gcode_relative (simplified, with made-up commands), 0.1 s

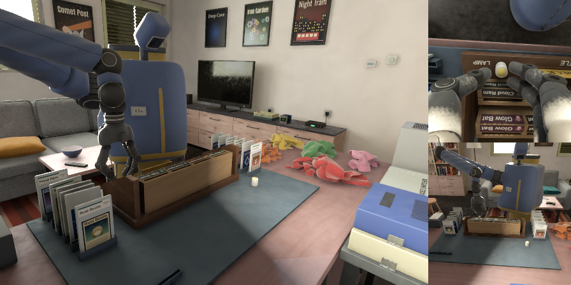R 502 -171 82, 0 3 -100, -41 91 3, 29, tips 0 -26 177, 15 25 178, -15 25 178. Base. Camera 1341 -219 436, -87 40 -28, 41 91 4

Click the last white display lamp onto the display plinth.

G91 G1 X1.5 Y8.0 Z19.7 A0.0 B0.0 C0.0 S35.2
